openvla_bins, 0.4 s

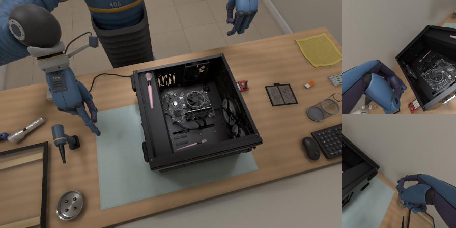R -240 -13 511, 5 39 92, 19 90 -40, 0, tips 35 90 106, 30 118 142, 5 31 67, -8 28 61. L 202 -285 580, 0 35 94, -26 -90 34, 0, tips 22 -47 90, 16 -43 143, 6 -35 81, -9 -31 71. Camera 816, 0 -38 -93

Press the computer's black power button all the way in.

143 67 164 114 173 147 0 128 128 128 128 128 128 128 128 128 128 128 128 144 188 120 145 122 116 0 128 128 128 128 128 128 128 128 128 128 128 128
